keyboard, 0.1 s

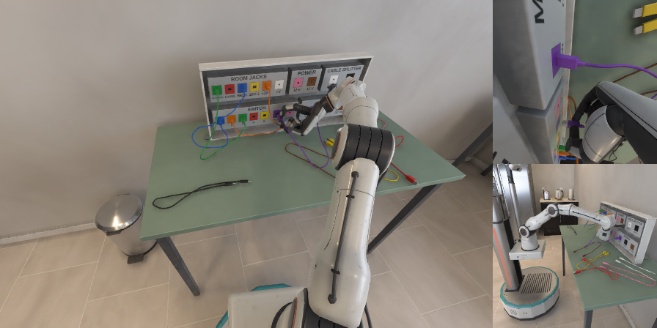R 141 484 781, -96 8 27, 4 99 -15, 0, tips 24 50 155, 27 78 157, 9 64 89, -14 61 79, -31 60 72. Base. Camera 583, 0 70 71, 100 0 0

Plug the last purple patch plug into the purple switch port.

> a1 w2
